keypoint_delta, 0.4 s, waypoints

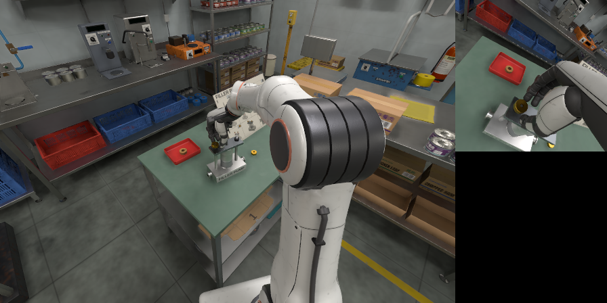R -39 547 666, -1 100 -1, -53 1 85, 30, tips 21 40 177, 33 91 178, 9 91 177, -14 57 94, -31 55 84. Base. Head -13 42. Camera 743, 0 67 74, 100 0 0

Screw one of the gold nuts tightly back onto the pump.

R462500473503500497498500505t502501499i500502500m500501501r500500499l500500500 B500500500
